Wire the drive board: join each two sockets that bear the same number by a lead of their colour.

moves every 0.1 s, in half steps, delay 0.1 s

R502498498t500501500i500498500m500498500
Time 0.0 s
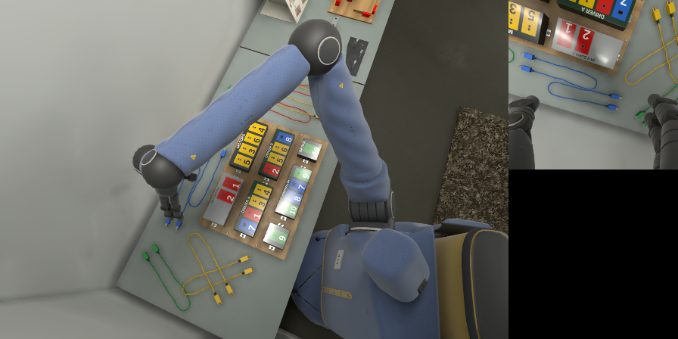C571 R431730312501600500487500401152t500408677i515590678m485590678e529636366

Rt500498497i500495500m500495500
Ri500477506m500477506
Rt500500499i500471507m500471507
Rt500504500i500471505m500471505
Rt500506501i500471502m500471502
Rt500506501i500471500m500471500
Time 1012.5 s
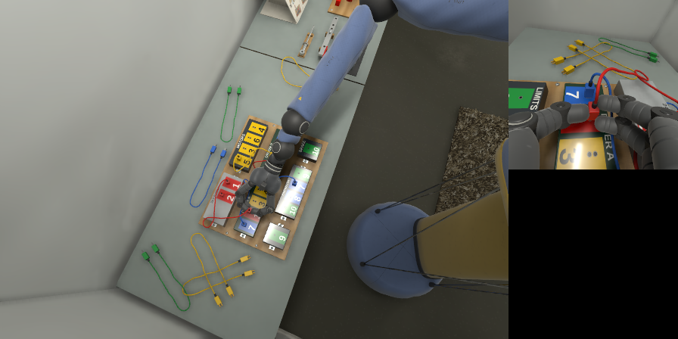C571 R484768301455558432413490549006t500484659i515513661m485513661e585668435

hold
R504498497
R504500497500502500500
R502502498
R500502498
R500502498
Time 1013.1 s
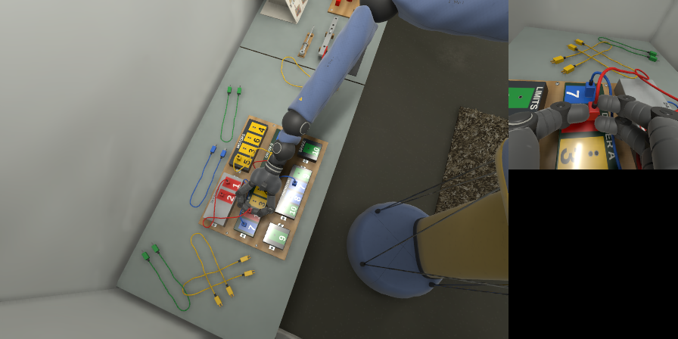C571 R484769301454558432414490549006t500484659i515513661m485513661e585669435

R501502496
hold
R502500498
hold
hold
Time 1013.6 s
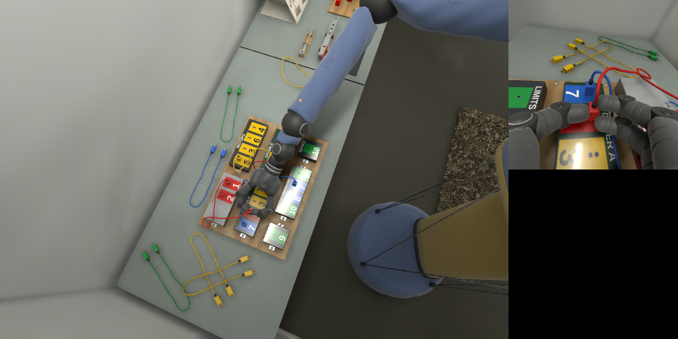C571 R484770300454558432414490549006t500484659i515513661m485513661e585669435

hold
hold
hold
R502500500
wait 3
R502498498
R502500498
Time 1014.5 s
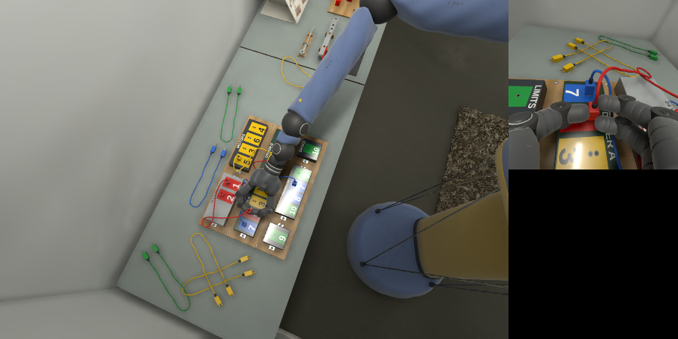C571 R484770301454558432414490549006t500484659i515513661m485513661e585670435

R504502497
hold
hold
R502502500
R502504500
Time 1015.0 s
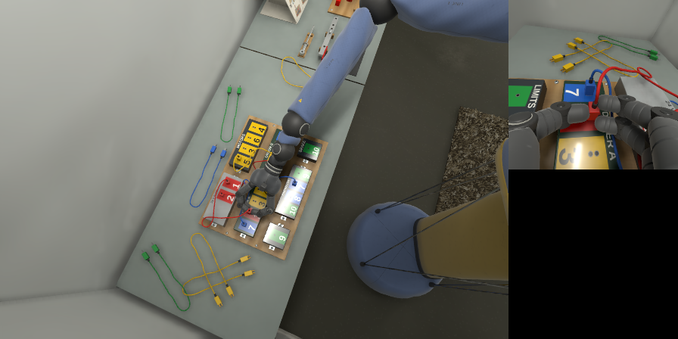C571 R484770301454557432414490550006t500484659i515513661m485513661e585670435

R504506497
R504506497e495500495
R502506498
R502508498
hold
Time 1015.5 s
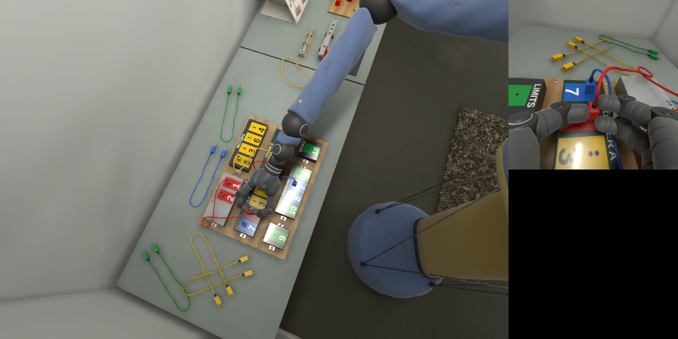C571 R484771301454557432414490549006t500484659i515513661m485513661e585669434

hold
R504508499
R504510499
hold
R504512497
R504514497
R504514497
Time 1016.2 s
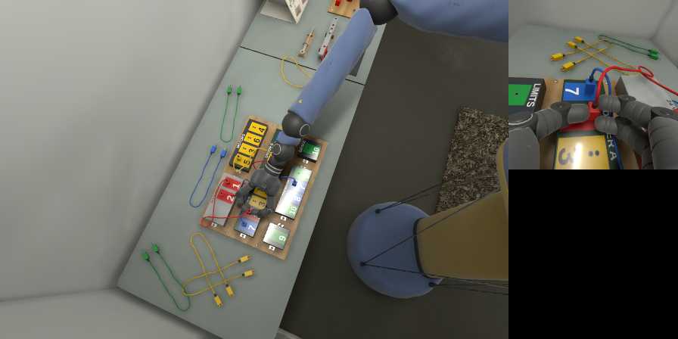C571 R484771301454557432414490550006t500484659i515513661m485513661e585670434

hold
R504514499
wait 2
R504510499
R504512497
R504514497
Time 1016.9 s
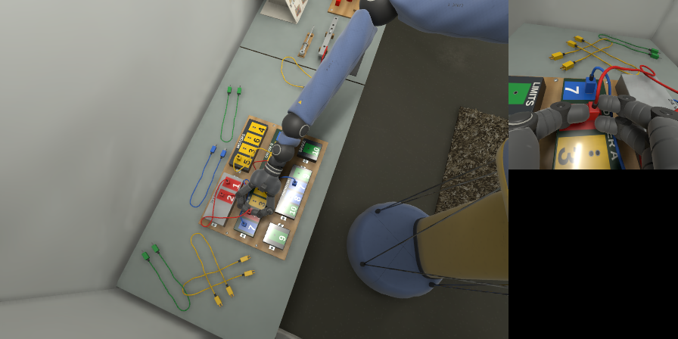C571 R484772301454557432414489550006t500484659i515513661m485513661e585670434

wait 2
R504512499
R504510499
R504508499
R504506499
R504504499
R504500499
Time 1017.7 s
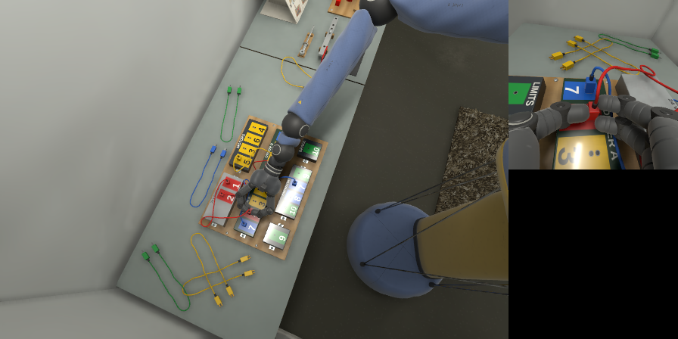C571 R484772301454558432414489549006t500484659i515513661m485513661e585670434

R504498499
R504496499
R504494499
R504492499
R502492500500500500500t500520486i500482489m500483489
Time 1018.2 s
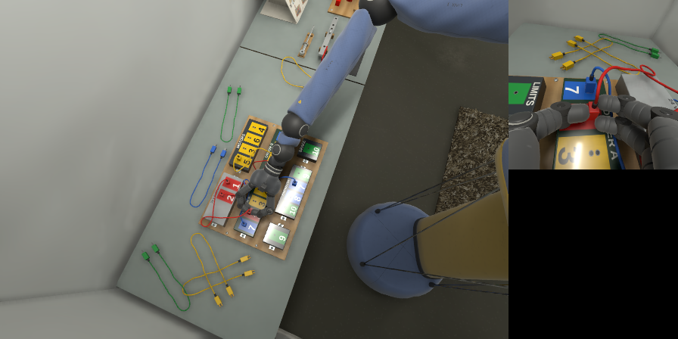C571 R484772301454558432414490549006t500484660i515513661m485513661e585670434

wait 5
Rt500518488i500484491m500485491
Rt500507494i500495495m500495495
Rt500494500i500507498m500507498
Rt500490499i500511499m500511499
Rt500488500i500512500m500512500
R502498498t500493500m500511501
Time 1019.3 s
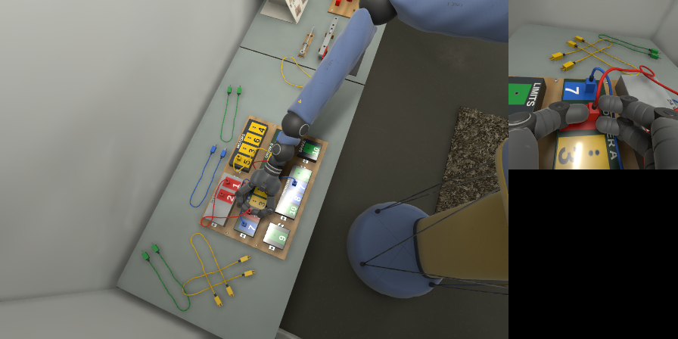C571 R484771301454558432414490549014t500481659i515517659m485517659e585670434

Rt500498500i500503500m500507500
Rm500505500
Ri500499500
Rm500501500
Rm500499500
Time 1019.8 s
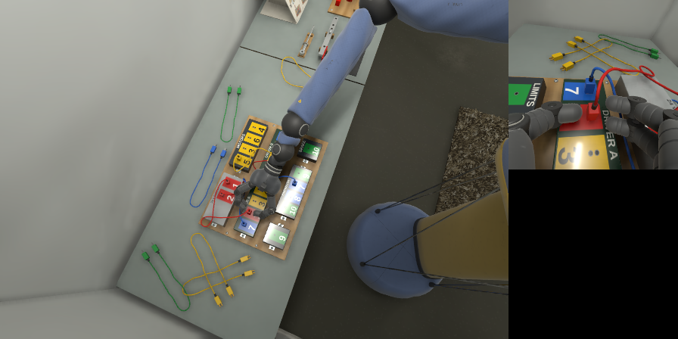C571 R484772301454558432414490549030t500474659i515524660m485528660e585670434

Rm500498500
Rm500497500
R507490505
R514478518m500498500
R515452525e515468532
R512420518m500499500e509452535
R506396509e507446533
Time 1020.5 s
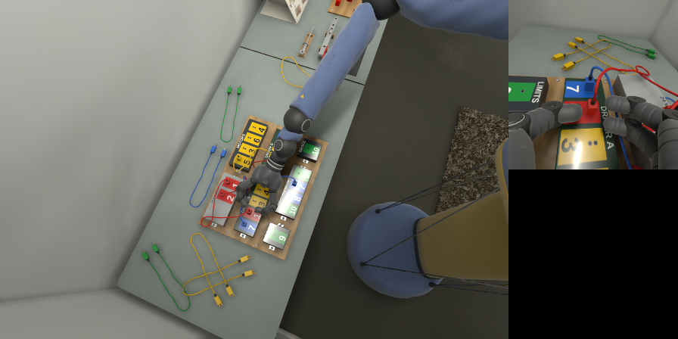C571 R486767304454558432414490550028t500474659i515524660m485525660e587667438

R504388501e504446528
R502392498e503446526
R501402496e500452518
R502430498
R502464498
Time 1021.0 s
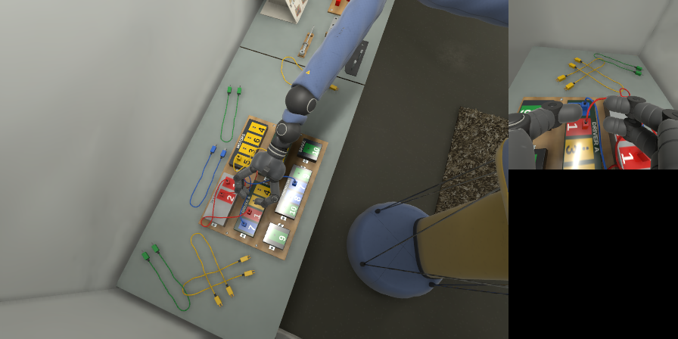C571 R486741306454558433414489550027t500474659i515524660m485524660e588653446

hold
hold
hold
B502499503
B508494512
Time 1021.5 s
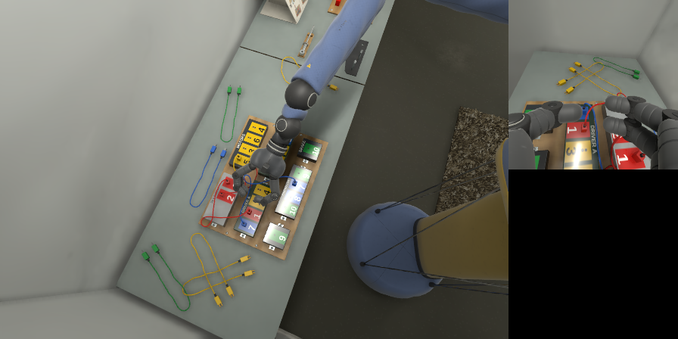C571 R486737306454558432414490550027t500474659i515524660m485524660e589651446

B518488526
B528483539
B536478550
B542474559
B546472565
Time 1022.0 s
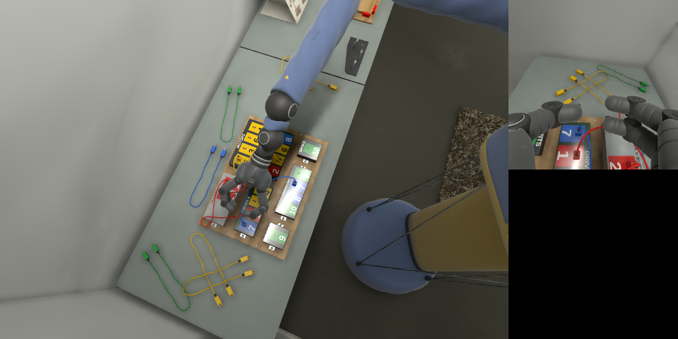C571 R475737291462558428409490540027t500474659i515524660m485524660e561651441

B548472567
B548472567
B544474562
B539477555
B531481545
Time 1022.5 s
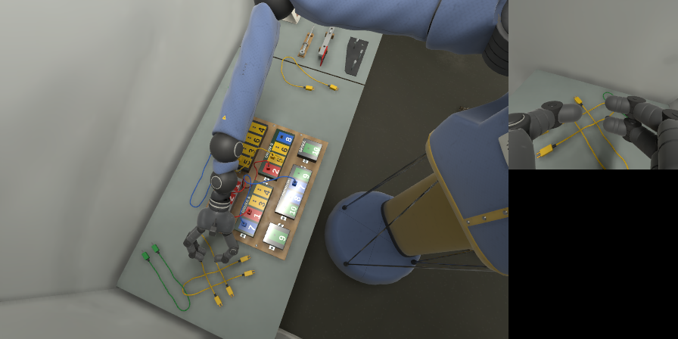C571 R454737254480558421402490518027t500474659i515524660m485524660e504651421

B522486532
B513492518
hold
hold
hold
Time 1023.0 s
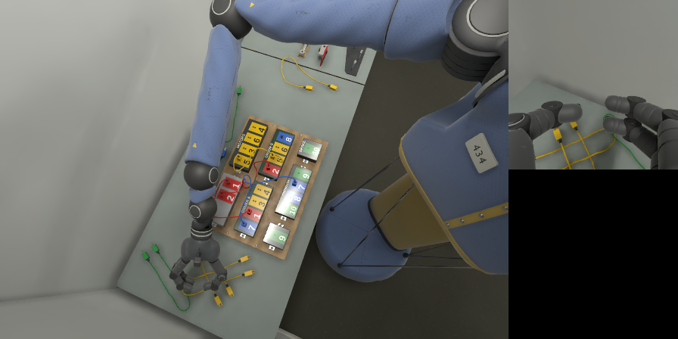C571 R449737237488558419401490508027t500474659i515524660m485524660e482651409

hold
hold
hold
hold
hold
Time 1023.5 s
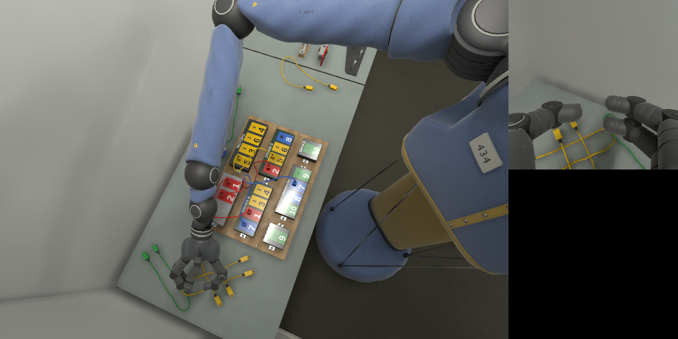C571 R449737238487558419401490508027t500474659i515524660m485524660e482651408

R506494499
hold
R502498498501498504500
R503504495508482517500
R504508491515466532500
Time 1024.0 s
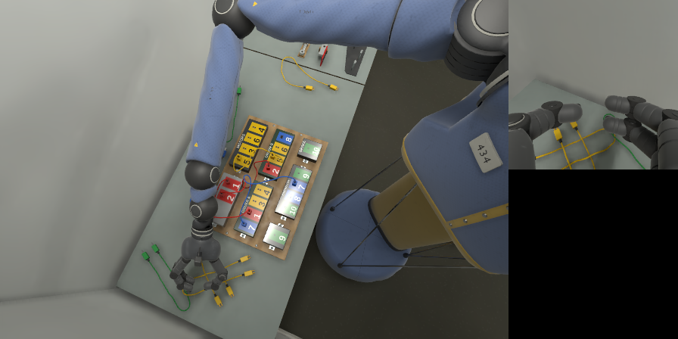C571 R449737238487558419401489508027t500474659i515524660m485524660e482651408

R504508489516458540500
R504508489516456540500e477468468
R504506491514454540500e477464468
R504504491514454540500e477462466
R505506493512454538500e479466466
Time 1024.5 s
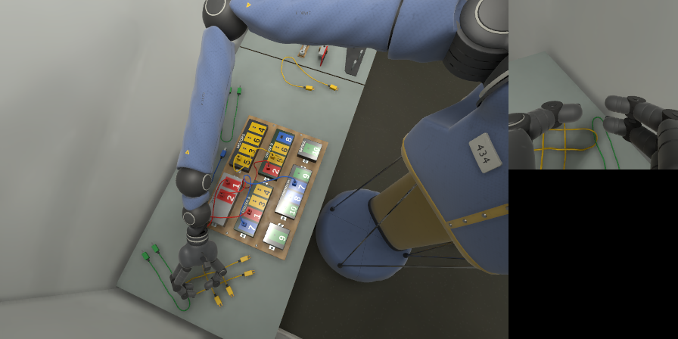C571 R450740236496564423414459471027t500474659i515524660m485524660e477644401

R505504493512452536500
R505504493510450537500
R502502491510450537500
R503504493507450535500e482466461
R502504491507450535500
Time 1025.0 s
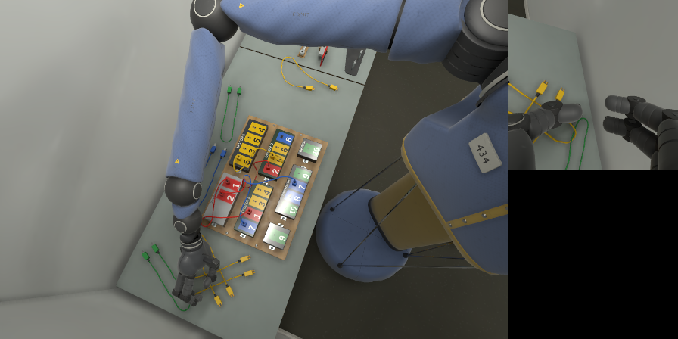C571 R450742234505570429452439437027t500474659i515524660m485524660e472636393

R503504493505448536500
R505504493503448534500e482466453
R503504493502448532500
R504502491501446533500
R503504493500446531500
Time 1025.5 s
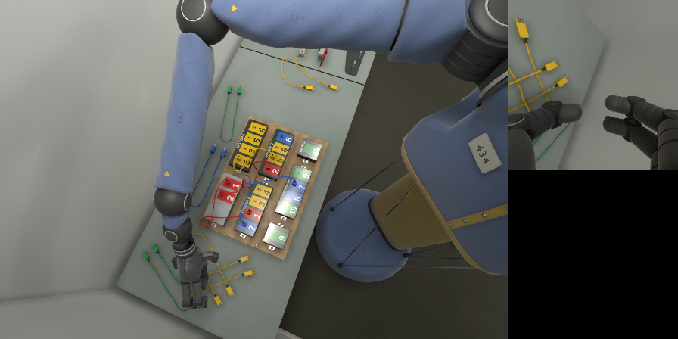C571 R451744233514574435506433426027t500474659i515524660m485524660e468626382

R505504493498446529500e487468447
R503502493498446529500
R505502493496446529500
R503504493493446528500
R505506493493444526500
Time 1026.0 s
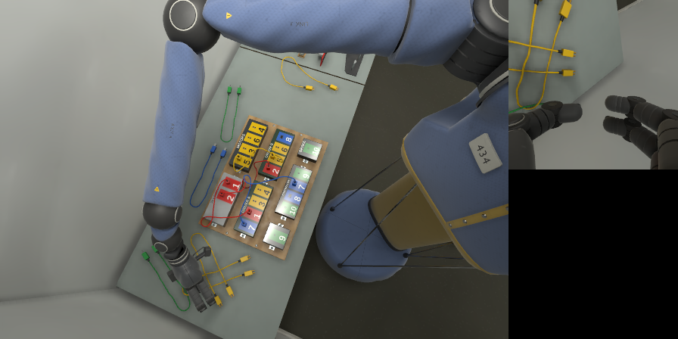C571 R451745231524577442557440444027t500474659i515524660m485524660e466617370

R502504491491444526500
R502504491491444524500e496500452
R505506493489444525500e496512460
R505506493486444523500e496514460
R504506491486444521500
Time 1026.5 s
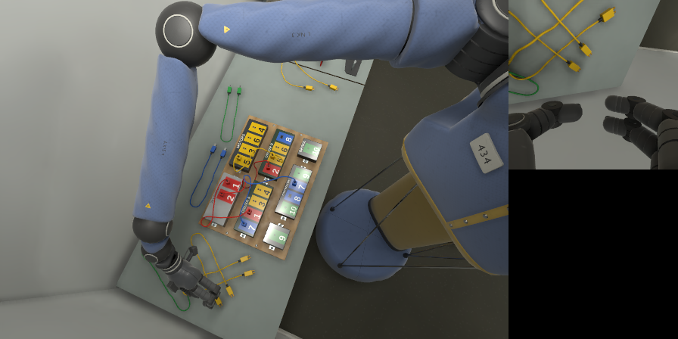C571 R451747230535579449587453487027t500474659i515524660m485524660e465614358

R504506491484444522500e499510453
R504506489484444522500e500512451
R504510491484446520500e501520453
R505512487483452516500
R508516488484460511500
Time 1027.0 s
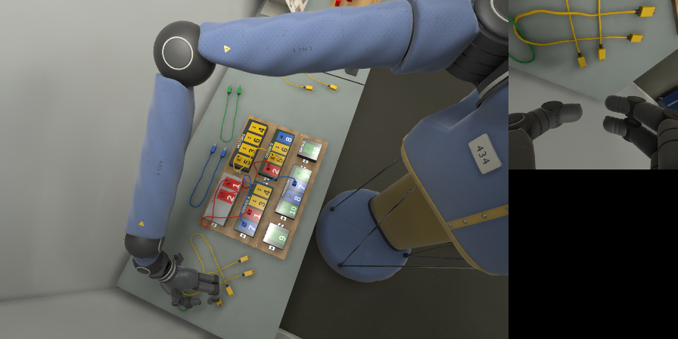C571 R452750228544579457588472538027t500474659i515524660m485524660e465615347

R506508491491476508500
hold
hold
hold
R506526501500500500500e503540495
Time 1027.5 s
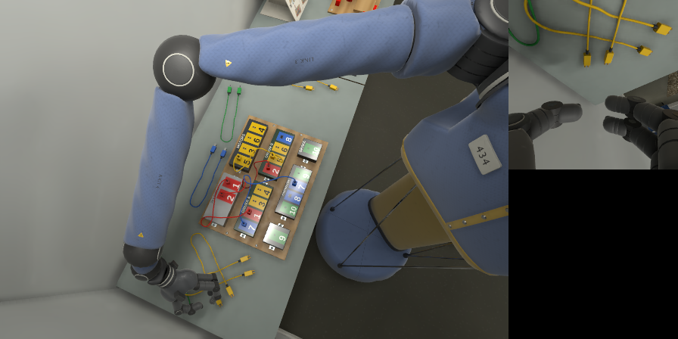C571 R453752227548578460580480556027t500474659i515524660m485524660e465616341

R508558500500498500500t500502499i500498499m500499500e503568485
R511584502t500502500i500498500m500498500
R510584500500498500500t500502499i500498499
R511574502500498500500t500505498i500496499m500496499
R511560502500498502500t500501500i500499500m500499500
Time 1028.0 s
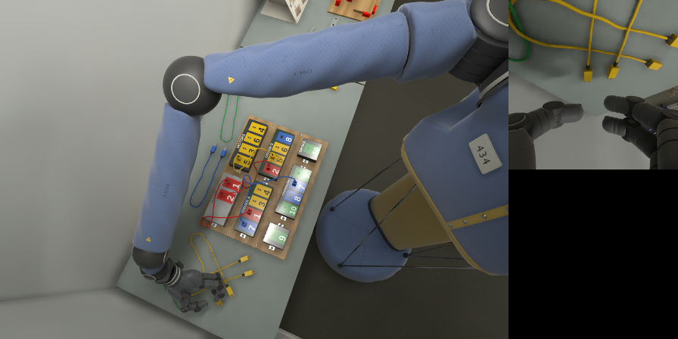C571 R454767227549578460579479557024t500476658i515523660m485523660e466629338

R507544503t500499501i500500501m500500501
R507532503i500502501
R504516501
Ri500501500m500501500
hold
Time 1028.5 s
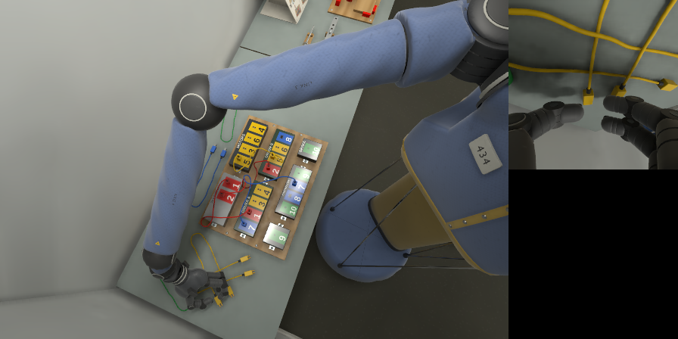C571 R456779228549578461579479558023t500476659i515522660m485522660e467637335

hold
hold
R504508497500498500500
R505520497
R505524497500498500500
R502518500
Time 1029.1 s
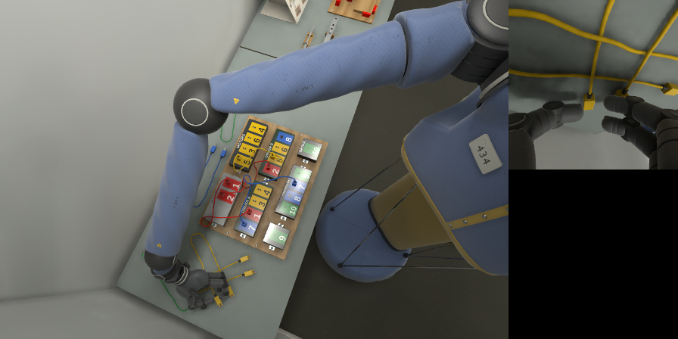C571 R456782228549578461578479558024t500476659i515523660m485523660e468638333

R502512502
R504508501
R505502495
R508500490
R510498488
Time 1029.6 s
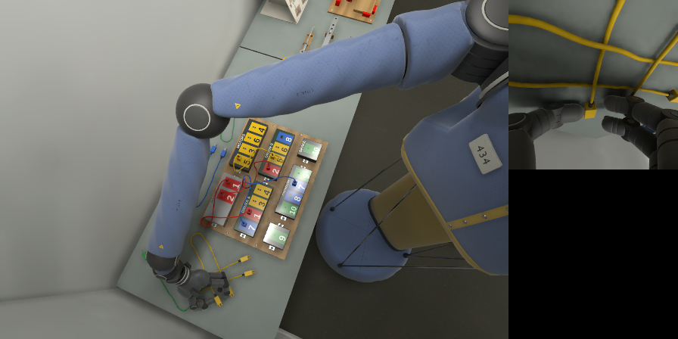C571 R456784227549578461578480559024t500476659i515522660m485523660e469641332

R510498490
hold
R500500502
R499502504
R501504504
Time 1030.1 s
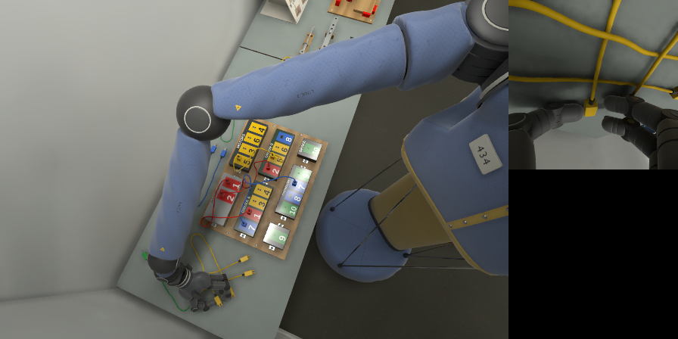C571 R457784226549578462578479559024t500476659i515523660m485523660e469641331

R502504502i500500501
hold
hold
Rt500505500i500496501m500495500
hold
Rm500495500
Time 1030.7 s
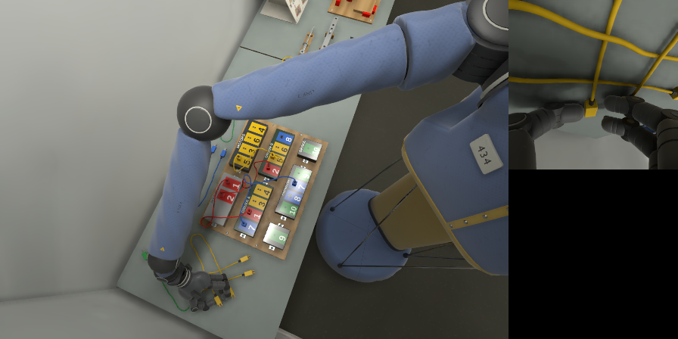C571 R457785226549578462578479559021t500478659i515522659m485521660e469641331

R500504502498500500500t500503500i500495501m500495500
Rt500503500m500495500
Ri500495500m500495500
R502506500t500503500m500495500
Rt500503500i500494500m500495500
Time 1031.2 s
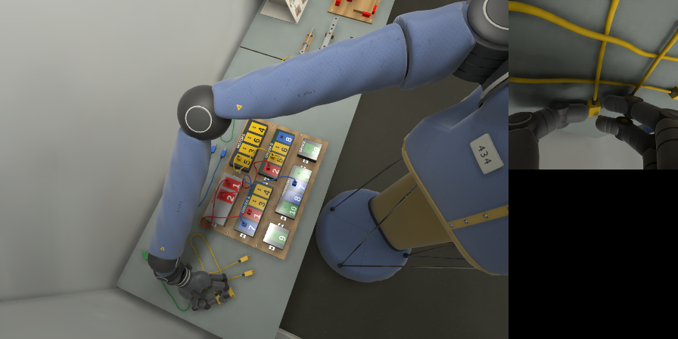C571 R457784226549578461578479558012t500483659i515522660m485514660e469641331

Rt500503500i500495500m500495500
Rt500504500i500499500m500495500
Rt500504500
Rt500504500
Rt500504500i500500501
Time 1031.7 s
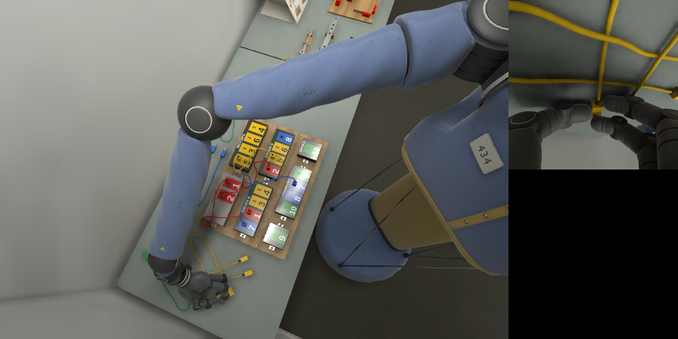C571 R457785226549578461578479558005t500488659i515522659m485507660e469642331

R502504502t500500499i500498500m500498499
Rt500502497i500496499m500496498
Rt500504496i500493498m500494497
Rt500505496
hold
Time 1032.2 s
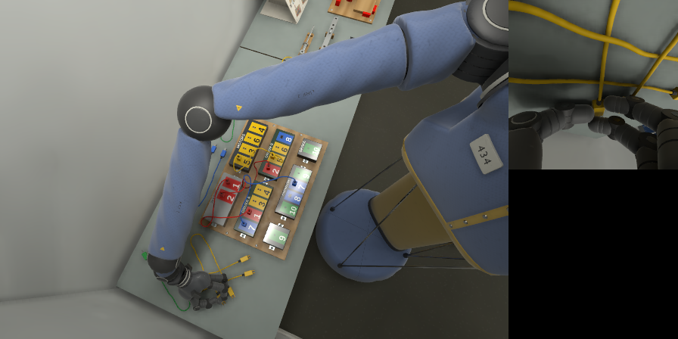C571 R457785226549578461578479558000t500490657i515522659m485504659e469642331

Rt500504498i500493499m500497498
hold
hold
R502500500t500506496i500491497m500495497
R502498500t500507496
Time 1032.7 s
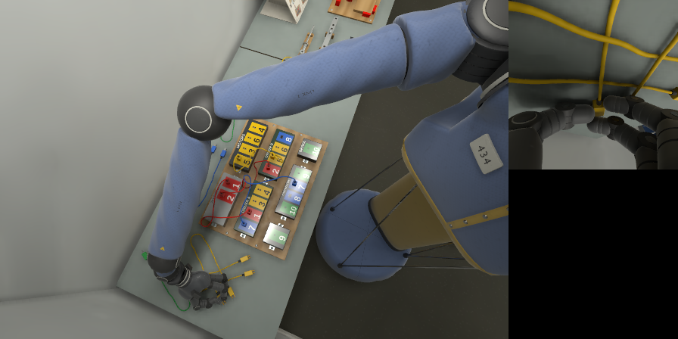C571 R457785226549578461578479558000t500490657i515522659m485503658e469642331

Ri500490497m500495497
hold
Rt500508496
hold
R502498500t500510494i500488495m500493496
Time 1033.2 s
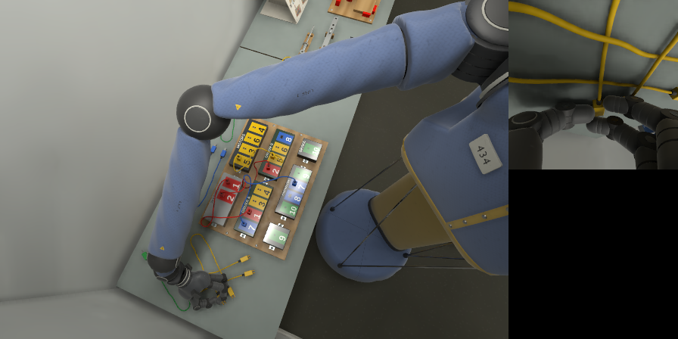C571 R457784226549578461578480559000t500490658i515522659m485502658e469641331

R504496499t500514491i500484493m500490494
R504492499t500515490i500483492m500489493
R502488500t500513492i500485493m500492495
R502484500t500509495i500487495m500495497
R502484500t500506497i500490496m500498499
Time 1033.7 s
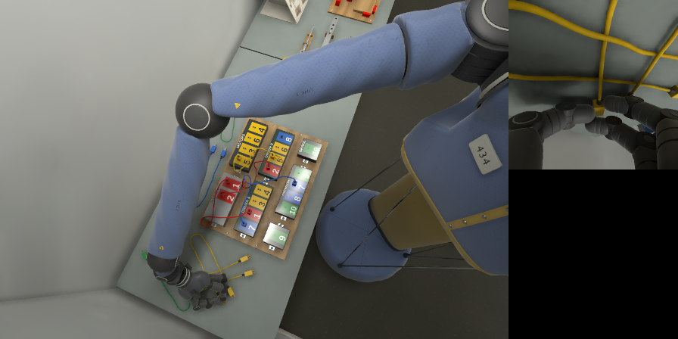C571 R457783226549578461578480559000t500491658i515522660m485500658e469641332

R504480499
R504476499t500507496m500497498
R504468499
R502462498
R502460498
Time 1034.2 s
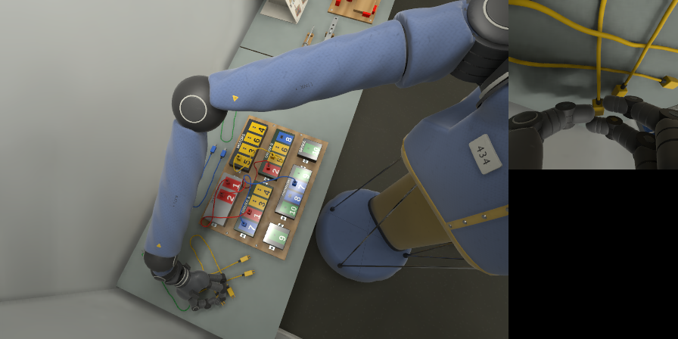C571 R457777226549578461578480559000t500490658i515521660m485501658e468637334

R504474499
R504488499
hold
hold
R500462510504508497500e495478515
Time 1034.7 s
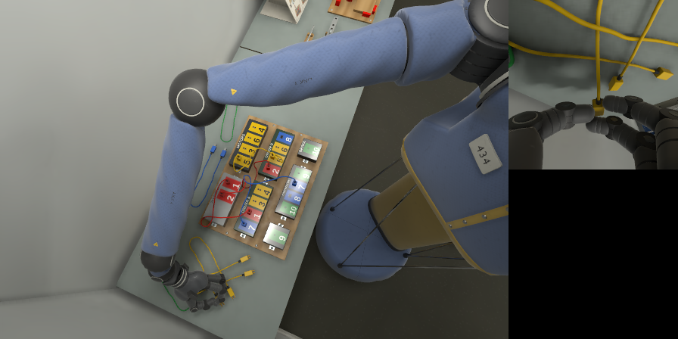C571 R457773226549578461578480559000t500490658i515521660m485501658e467633336

R496428521509520496500
R493404528515534493500i500489495m500495497
R498404531520546488500
R501408533522554485500
R502416532522554485500t500510494i500488494m500494496
